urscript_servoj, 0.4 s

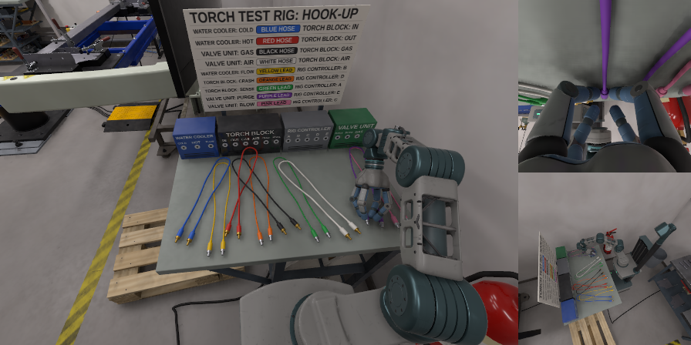R joints 86 -67 59 65 -19 103 150, 366 -261 26, -70 16 -69, -64 -57 51, 31, tips 0 -23 156, 23 0 156, 0 26 157, -26 0 157. Torso joints 578. Base. Head -6 49. Camera 17 156 688, 66 -7 -75, -10 -100 0
servoj([1.5064, -1.1768, 1.0269, 1.1333, -0.3279, 1.7938, 2.6157])
rq_move(207)
set_thumb([0.000, -0.023, 0.156])
set_index([0.023, 0.000, 0.156])
set_middle([0.000, 0.026, 0.157])
set_ring([-0.026, 0.000, 0.157])
set_torso([0.578])
set_base([0.000, 0.000, 0.0000])
set_head([-0.0997, 0.8487])

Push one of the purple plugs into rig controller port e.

servoj([1.5092, -1.1791, 1.0339, 1.1295, -0.3310, 1.7895, 2.6188])
rq_move(195)
set_thumb([0.000, -0.030, 0.158])
set_index([0.030, 0.000, 0.158])
set_middle([0.000, 0.027, 0.157])
set_base([0.000, 0.000, -0.0001])
set_head([-0.1011, 0.8486])
